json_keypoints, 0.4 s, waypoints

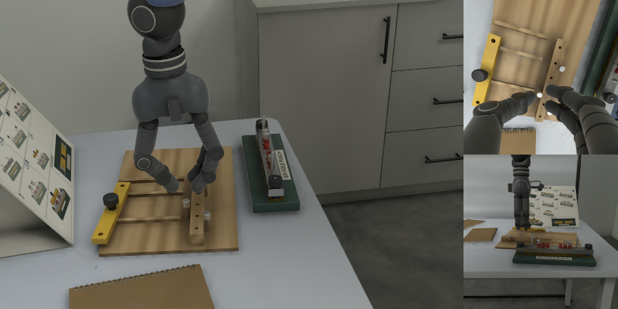R 801 165 77, -6 -3 -100, -88 -47 7, 15, tips 0 -19 177, 15 17 178, -15 18 178. Camera 504 907 553, 25 -84 -48, -96 -26 -3
{"arm": {"points": [808.1, 167.7, 197.1, 815.9, 172.7, 76.2, 785.4, 156.5, 78.5], "thumb": [0.0, -19.4, 176.7], "index": [15.2, 17.4, 178.2], "middle": [-15.2, 18.0, 178.2]}}

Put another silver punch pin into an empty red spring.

{"arm": {"points": [808.0, 167.9, 170.1, 815.8, 172.8, 49.2, 785.4, 156.6, 51.5], "thumb": [0.0, -19.9, 176.4], "index": [15.2, 17.2, 178.2], "middle": [-15.2, 18.5, 177.9]}}
